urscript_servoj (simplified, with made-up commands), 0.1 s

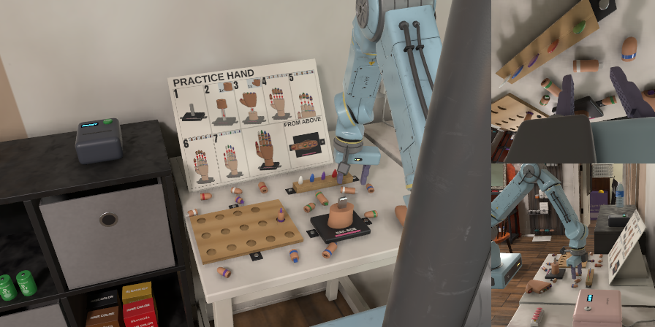R joints 7 40 -9 109 6 36 -15, 543 -101 45, 3 4 -100, -35 -93 -5, 47. Torso joints 472. Base. Camera -216 359 608, 83 -23 -51, -28 -96 -3
servoj([0.1146, 0.6929, -0.1495, 1.9027, 0.1051, 0.6367, -0.2604])
rq_move(90)
set_torso([0.472])
set_base([0.000, 0.000, 0.0000])

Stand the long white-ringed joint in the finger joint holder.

servoj([0.3227, 0.6763, 0.0520, 1.9427, 0.0904, 0.5745, -0.5818])
rq_move(111)
